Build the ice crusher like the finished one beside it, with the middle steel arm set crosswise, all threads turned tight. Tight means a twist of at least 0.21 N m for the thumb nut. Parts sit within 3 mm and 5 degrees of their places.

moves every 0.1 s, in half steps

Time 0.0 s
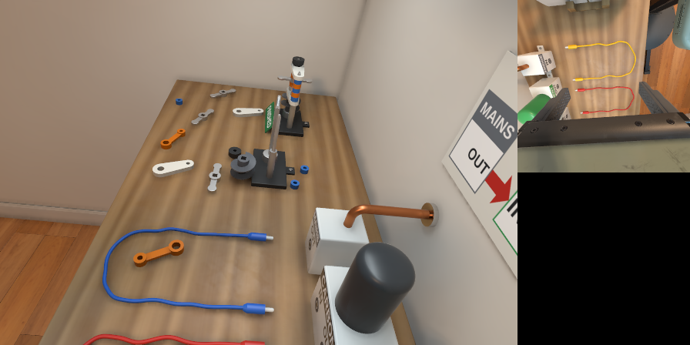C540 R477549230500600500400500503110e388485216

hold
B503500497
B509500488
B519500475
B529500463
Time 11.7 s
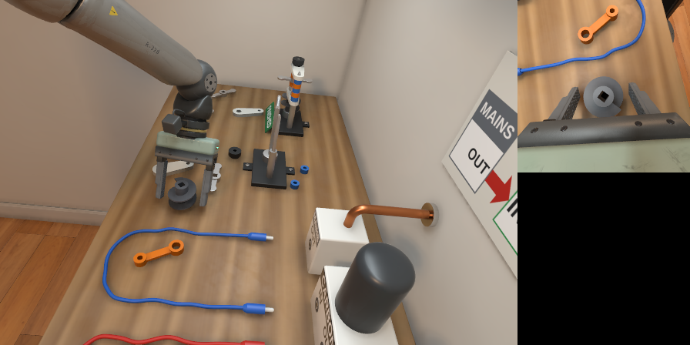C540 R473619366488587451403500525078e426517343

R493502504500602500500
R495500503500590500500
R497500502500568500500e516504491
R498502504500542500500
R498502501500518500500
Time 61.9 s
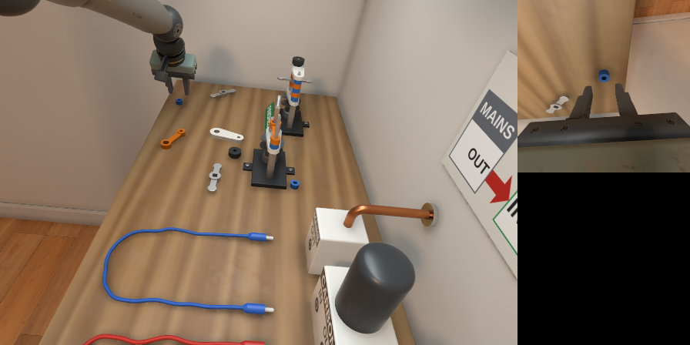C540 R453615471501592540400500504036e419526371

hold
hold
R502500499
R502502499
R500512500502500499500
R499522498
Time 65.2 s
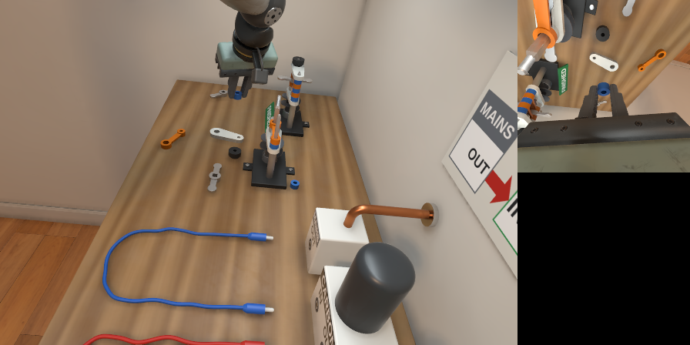C540 R498584416486591538406500465019e449497333

R570464414500484500500
R567468416498486501500
R562472423498488501500
R550484439500492500500
R535494457500496500500
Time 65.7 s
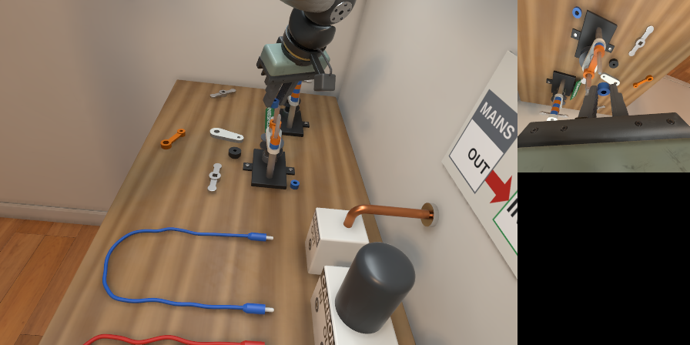C540 R516576395481591536411500454019e457499321

R518500478
hold
hold
hold
hold
R500506500500498500500
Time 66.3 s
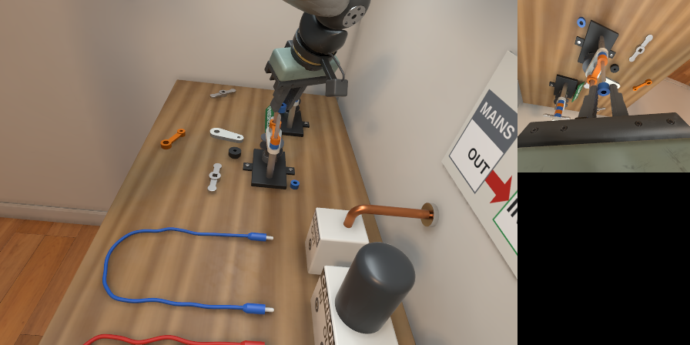C540 R518576392481591536412500453019e458499320

R500514500502498499500
R500520500
R500522500
R500528500
R500536500
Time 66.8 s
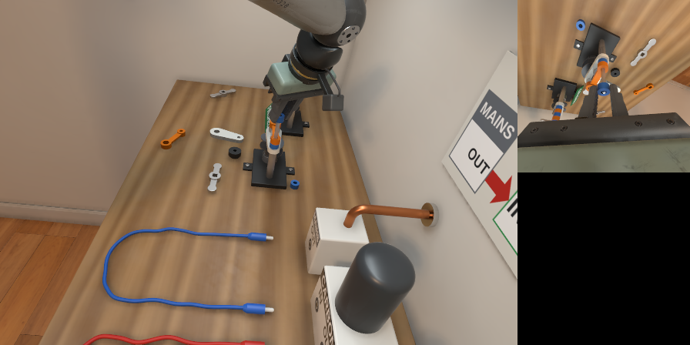C540 R518582392481591536412500453019e459501320

R500542500
R500544500
R500536500
R500524500
R500512500
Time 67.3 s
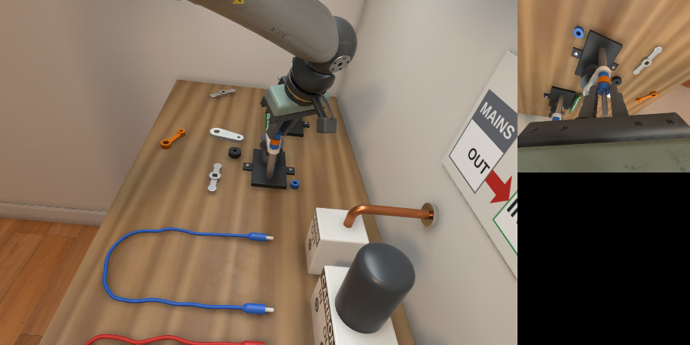C540 R518592392481591536412500453019e461506321

hold
hold
R500502500500500500510
hold
hold
R500498500
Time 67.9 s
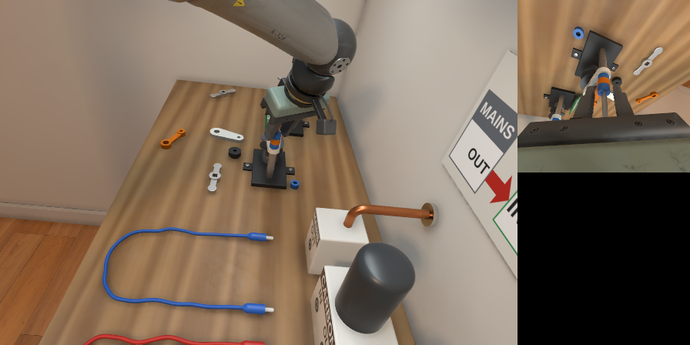C540 R518593392481591536412500453029e461506321

hold
hold
hold
R500474500496494498500
R498446504490488494500
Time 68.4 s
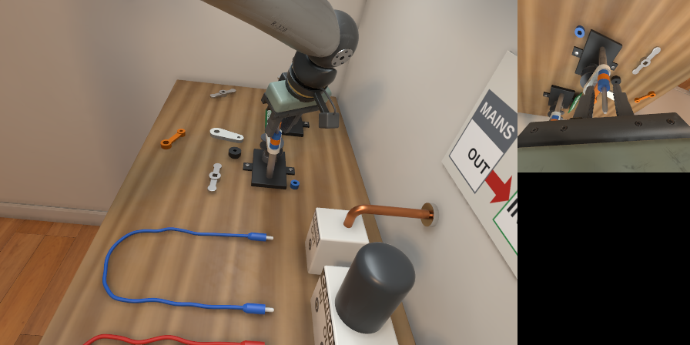C540 R518588392481592534413500450029e461505321

R489422518481474488500
R482412533473460481500
R471426558467452475500
R464450578466448469500
R461476589469444462500
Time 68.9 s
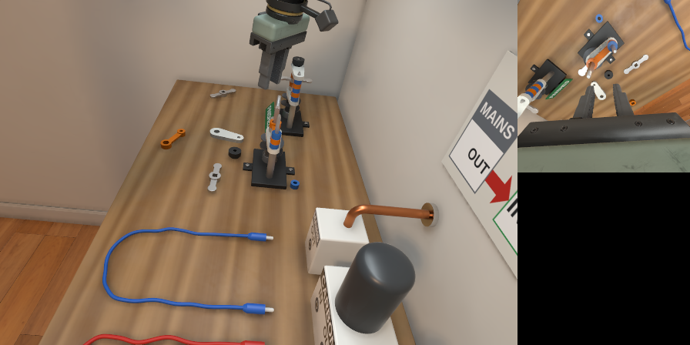C540 R511570407497600503441500419029e450506339

R461492589473442458500
R466504589479444455500
R468512590483444454506
R470518589488444454500
R469522591494444453500
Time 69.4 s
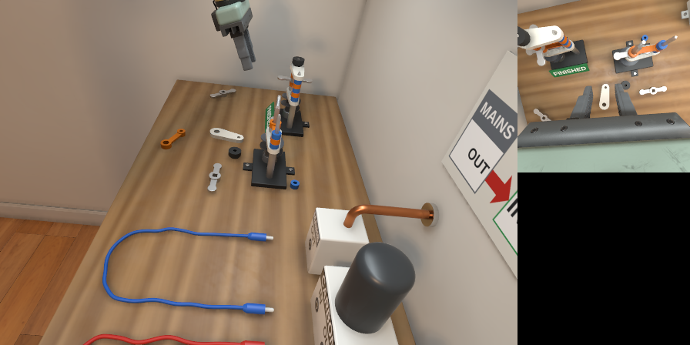C540 R501573431541591496491499400035e432507357

R469526594500444452500
R466532598506444450500
R465540600512444452500
R462546602515444454500
R459554602520448459500e409546554
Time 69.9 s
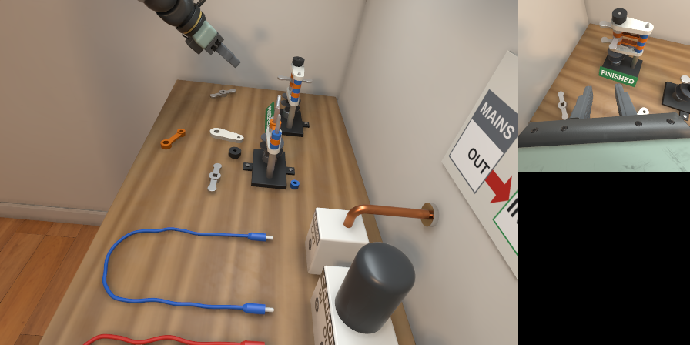C540 R491583459570563533543499410035e413506366

R455562599521452465500
R454570593517464477500
R458580584511480487500
R469588571506492494500
R474594556
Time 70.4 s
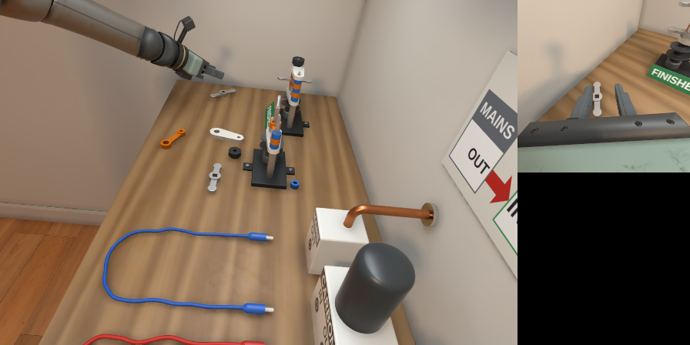C540 R480603482569548555563499422035e399533378

R488582532
R498564513
R501534502
hold
hold
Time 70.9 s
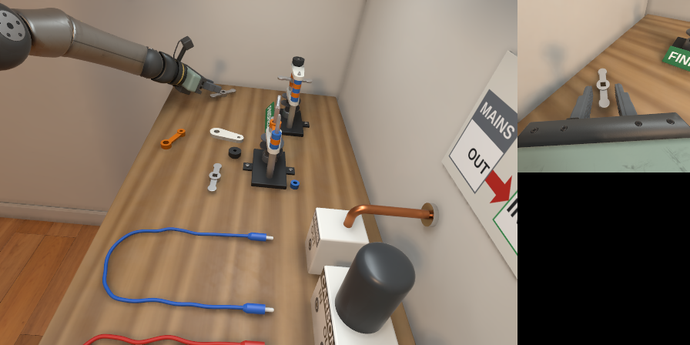C540 R478614485569548555563499422035e404549377

hold
R501512502502498499500
R499522503
R499528503
R502526499
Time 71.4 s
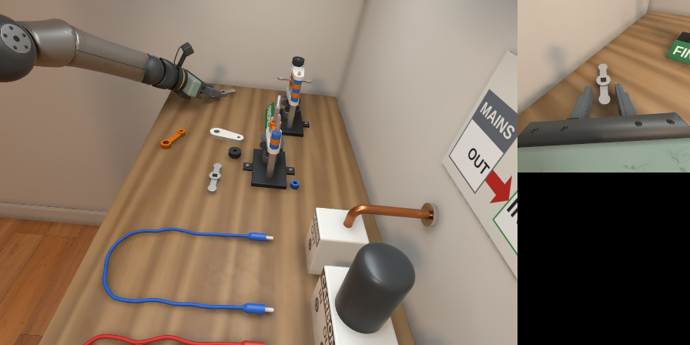C540 R478618485568547556563500423035e405554377

R500518500
R500510500
hold
hold
R500500500500500500465
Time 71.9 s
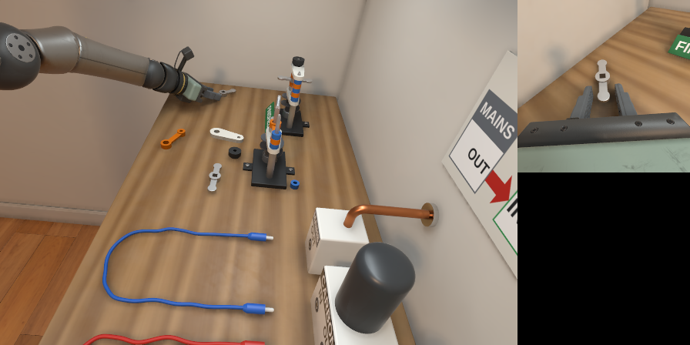C540 R478621485568547556563500423035e405557376

hold
hold
hold
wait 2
R500484500
R501468497
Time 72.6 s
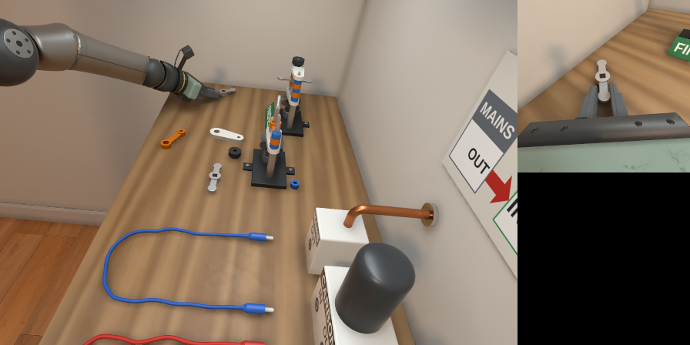C540 R478619485568547556563500423019e405555377

R503454489498504501500
R504456484498506501500
R505470488500504500500
hold
hold
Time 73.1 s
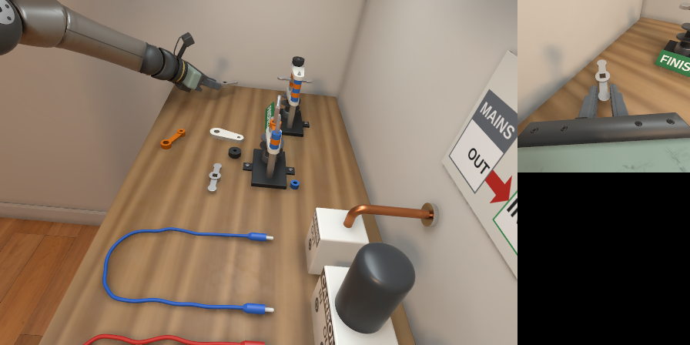C540 R479611483570548554561500421019e402544378

hold
R508482482500504500500
R517462461500508500500
R526446437500514500500
R534442418500522500500
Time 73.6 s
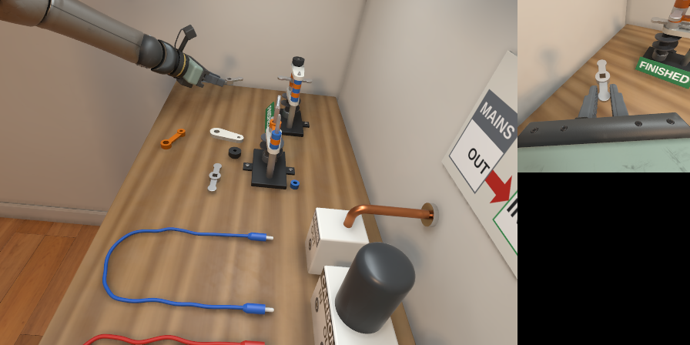C540 R484603472574548548555500416019e396534379

R541438407499526498500
R543436402499530498500
R543440397500532500500
R543442395500532500500
R544442396499532498500
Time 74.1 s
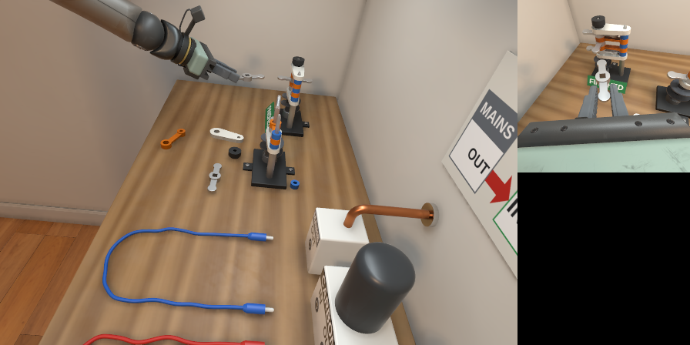C540 R496586445584547526529500404019e391514375

R544444396499532498500
R543448395500532500500
R542452393500530500500
R542458396498526501500
R541466403498522501500
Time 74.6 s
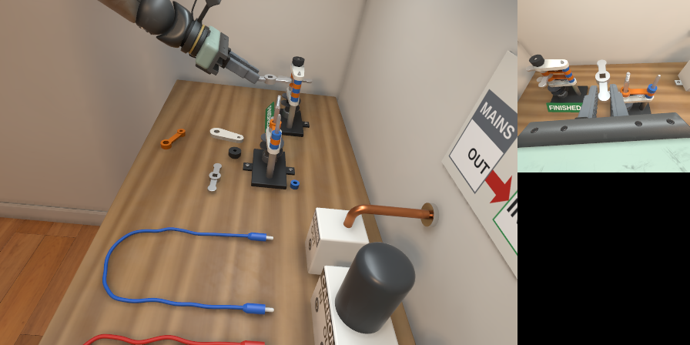C540 R508573416588547502503500400019e394500368

R531486425499516498500
R519506452499510498500
R509508479
R504502491500502500500
hold
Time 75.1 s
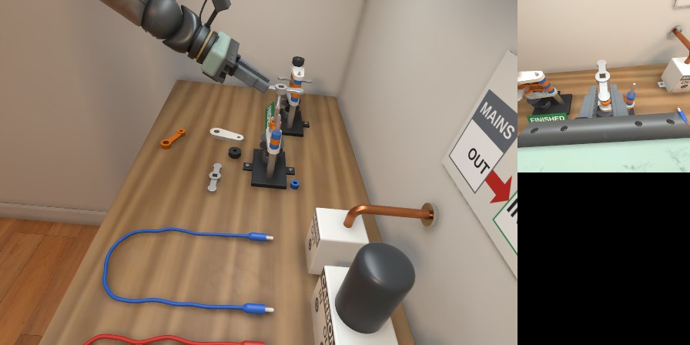C540 R511573407588547496496499400019e395498367

hold
R500506504500502500500
R500514504501504502500
R501520502
R500520500
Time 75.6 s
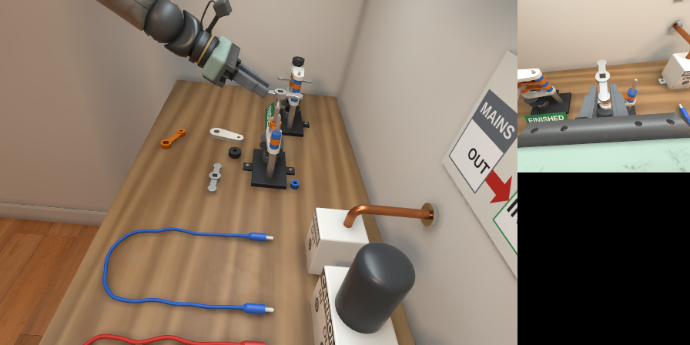C540 R512576407588548495494500400019e397499367

R498522501
R498524501
R500528500
R500530500
R500536500
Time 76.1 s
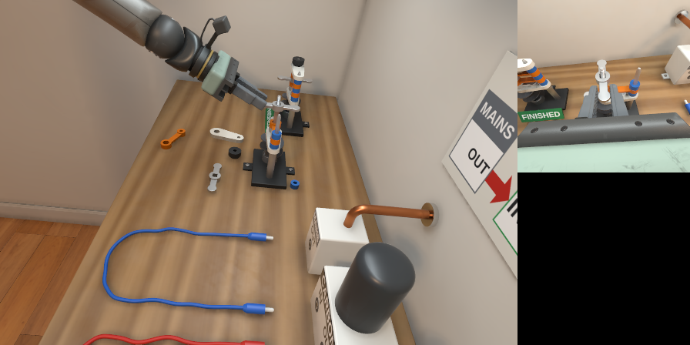C540 R511584408588548495495500400019e396504370

R500542500
R500536500
R500526500
R500514500
R500504500
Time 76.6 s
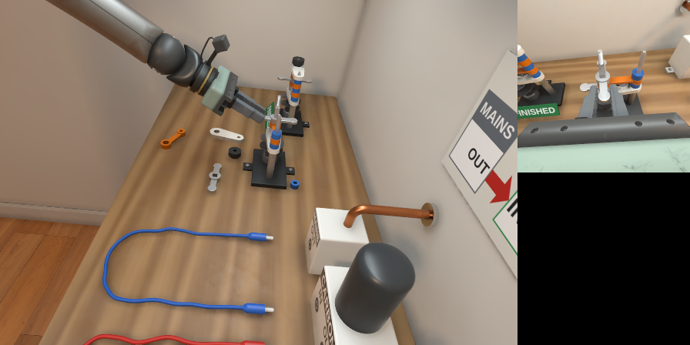C540 R511591408588548495495500400019e396511373

hold
hold
R500500500500500500510
R500500500500500500509
hold
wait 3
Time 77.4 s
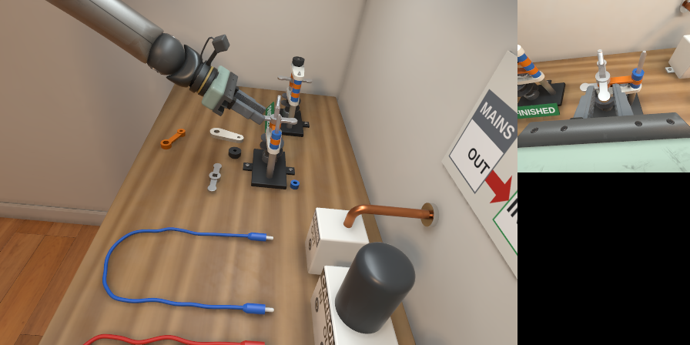C540 R511591408588548495495500400028e396511373

R488486500
R475474501501504502500
R460490507501522511500
R448518509502542520500
R440532509506558527500
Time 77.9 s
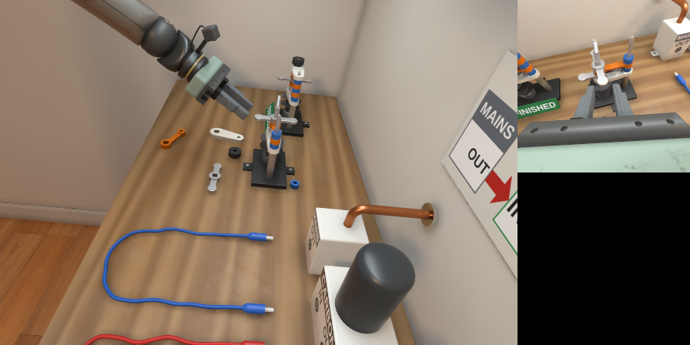C540 R501591409580556478473500404028e399506370

R432534509511566531500
R434534510516570532500
R438532512521570529503
R441532513524570526500
R442532515526572522500
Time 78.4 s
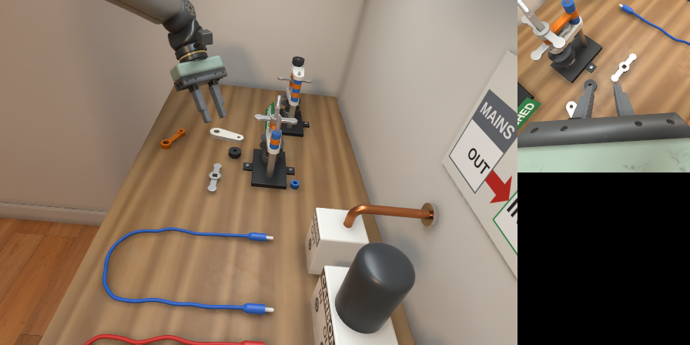C540 R484599412536580452420500440031e415518370

R443530517529572518500
R442530519531570514500
R443530521534570511500
R445532525535572505500
R444532527535570501500
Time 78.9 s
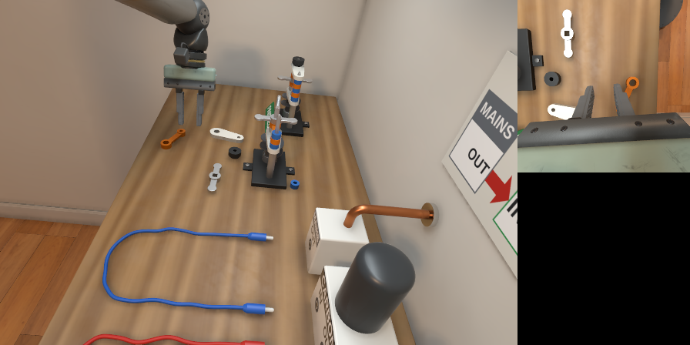C540 R468608418499595469400500504031e421519368

R442536528535568496500e475448493
R452538525528560493500
R464534521521546493500
R481520511513526495500
hold
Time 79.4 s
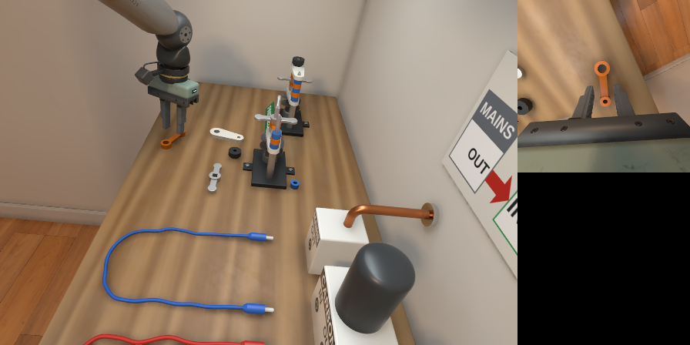C540 R458616423495599490410500544031e415509367

R500500500
hold
R500502500
R500512500
R500522500500498500500
R500528500
